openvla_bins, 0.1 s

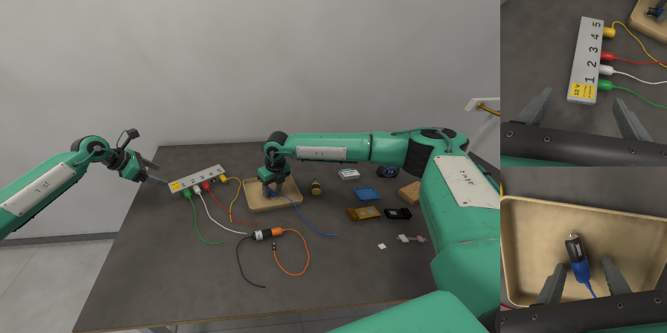R 84 93 757, 0 77 64, 86 -33 39, 52. L -316 29 694, 54 35 76, 54 55 -64, 86. Camera 585, 0 -76 -65

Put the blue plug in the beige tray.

129 121 119 128 128 128 120 128 128 128 128 128 128 199
